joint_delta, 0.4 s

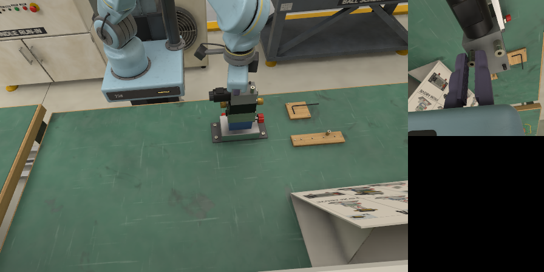R joints -57 29 -18 89 -11 74 -63, 435 375 218, 0 1 -100, -98 18 0, 9. Torso joints 473. Base. Camera 873 287 654, -56 -1 -83, 6 100 -5

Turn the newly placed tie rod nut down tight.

R412526362490576523947491 B500500500
